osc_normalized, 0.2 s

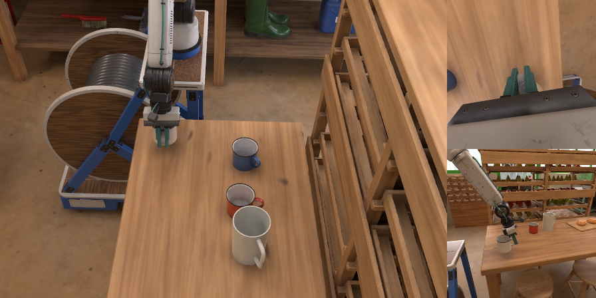R 222 -584 845, 2 -29 -96, -100 -4 -1, 13. Camera 394 -1707 2012, 2 69 -73, 100 1 3

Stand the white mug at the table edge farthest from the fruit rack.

[-0.176, -0.036, -0.033, 0.000, 0.000, 0.000, 1.00]
